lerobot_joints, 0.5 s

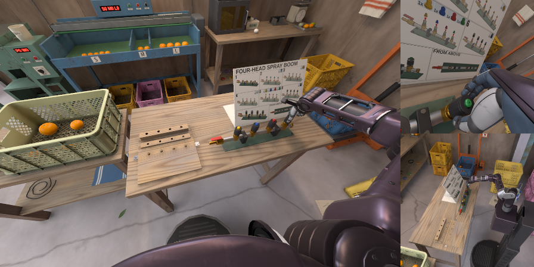R joints 94 75 -112 82 58 -53 69, 506 -514 105, 0 0 -100, 70 -71 0, 33, tips 12 16 104, 20 62 105, 5 62 106, -8 34 50, -18 33 46. Torso joints 663. Base. Head -9 52. Camera 124 -16 569, 61 -10 -79, -16 -99 0
{"j1.pos": 94.4, "j2.pos": 74.5, "j3.pos": -112.5, "j4.pos": 81.9, "j5.pos": 57.8, "j6.pos": -53.3, "j7.pos": 69.0, "grip.pos": 41, "thumb_x.pos": 11.5, "thumb_y.pos": 16.5, "thumb_z.pos": 104.3, "index_x.pos": 19.9, "index_y.pos": 61.8, "index_z.pos": 105.4, "middle_x.pos": 4.7, "middle_y.pos": 62.4, "middle_z.pos": 105.5, "ring_x.pos": -7.9, "ring_y.pos": 33.8, "ring_z.pos": 50.4, "little_x.pos": -17.8, "little_y.pos": 32.9, "little_z.pos": 45.6, "t1.pos": 662.7, "forward.pos": 0.0, "left.pos": 0.0, "turn_left.pos": 0.0, "pan.pos": -9.2, "tilt.pos": 52.1}

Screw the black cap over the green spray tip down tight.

{"j1.pos": 88.9, "j2.pos": 76.7, "j3.pos": -107.1, "j4.pos": 68.0, "j5.pos": 107.3, "j6.pos": -37.1, "j7.pos": -16.9, "grip.pos": 42, "thumb_x.pos": 11.6, "thumb_y.pos": 16.6, "thumb_z.pos": 104.4, "index_x.pos": 19.9, "index_y.pos": 61.7, "index_z.pos": 105.4, "middle_x.pos": 4.7, "middle_y.pos": 62.2, "middle_z.pos": 105.5, "ring_x.pos": -8.3, "ring_y.pos": 33.8, "ring_z.pos": 54.4, "little_x.pos": -17.9, "little_y.pos": 32.8, "little_z.pos": 49.8, "t1.pos": 664.3, "forward.pos": 0.0, "left.pos": -0.1, "turn_left.pos": 0.0, "pan.pos": -9.2, "tilt.pos": 52.1}
